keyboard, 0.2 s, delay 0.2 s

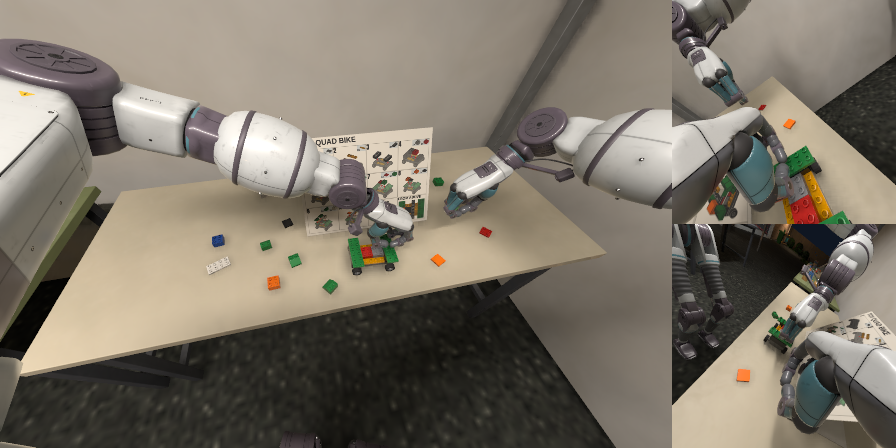R 347 478 428, 0 100 1, -99 0 -16, 0, tips 22 49 131, 30 66 134, 9 55 79. L 153 538 363, 5 100 -2, -99 5 -11, 0, tips 24 -43 134, 28 -66 136, 9 -54 92. Base. Head 6 51. Camera 605, 0 77 63, 100 0 0

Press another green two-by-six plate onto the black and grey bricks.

R> thumb 2 10 -5 index 1 -10 -5 middle 0 1 0 L> f4 thumb 0 -3 0
